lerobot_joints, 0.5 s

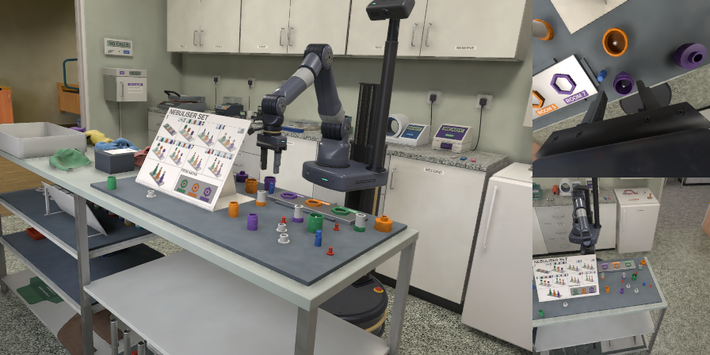R joints -21 42 74 0 64 14, 537 185 94, 0 0 -100, 13 -99 0, 55. Torso joints 499. Base. Camera 1350 1351 421, -55 -80 -25, -83 55 6
{"j1.pos": -21.1, "j2.pos": 42.3, "j3.pos": 74.1, "j4.pos": 0.1, "j5.pos": 63.7, "j6.pos": 13.6, "grip.pos": 50, "t1.pos": 499.4, "forward.pos": 0.0, "left.pos": 0.0, "turn_left.pos": 0.0}

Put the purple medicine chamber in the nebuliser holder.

{"j1.pos": -20.9, "j2.pos": 42.4, "j3.pos": 76.3, "j4.pos": 0.1, "j5.pos": 61.4, "j6.pos": 13.4, "grip.pos": 50, "t1.pos": 499.4, "forward.pos": 0.0, "left.pos": 0.0, "turn_left.pos": 0.0}
